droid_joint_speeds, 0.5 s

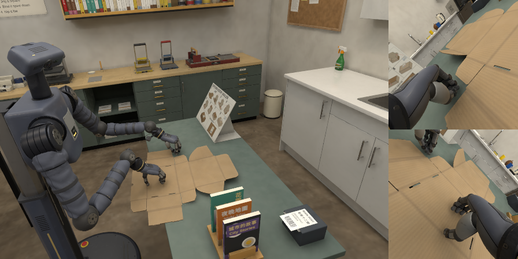R joints 10 15 -48 114 -7 -81 43, 424 -29 818, 0 1 -100, 99 14 1, 52, tips 15 13 124, 21 80 125, 4 81 126, -12 81 122, -27 83 109. L joints 17 30 -24 89 43 -42 -12, 591 205 814, 22 -11 -97, -85 46 -25, 0, tips 13 -44 121, 22 -50 125, 3 -51 126, -13 -51 122, -27 -52 109. Torso joints 748. Base. Camera 390 -1094 1664, 21 86 -47, 96 -27 -6

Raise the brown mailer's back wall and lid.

[-0.03, -0.08, 0.00, -0.02, -0.14, -0.08, 0.11, 0.43, 0.000, 0.000, 0.000, 0.000, 0.000, 0.000, 0.000, 0.000, 0.000, 0.000, 0.000, 0.000, 0.000, 0.000, 0.000, -0.18, 0.01, 0.10, 0.20, -0.21, -0.04, 0.22, 1.00, 0.000, 0.000, 0.000, 0.000, 0.000, 0.000, 0.000, 0.000, 0.000, 0.000, 0.000, 0.000, 0.000, 0.000, 0.000, 0.000, 0.000, 0.000, 0.000]
